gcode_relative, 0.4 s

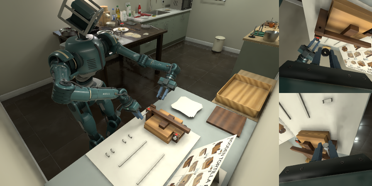R 517 -127 107, 47 24 -85, -88 22 -43, 21. L 591 16 193, -11 -78 -62, 99 -15 1, 26. Base. Camera 850 -778 824, -37 72 -59, 89 46 1

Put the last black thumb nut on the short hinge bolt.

T1 G91 G1 X1.3 Y3.6 Z-0.4 A0.0 B0.0 C0.0 S16.6
T2 G91 G1 X0.0 Y0.0 Z0.0 A0.0 B0.0 C0.0 S0.0
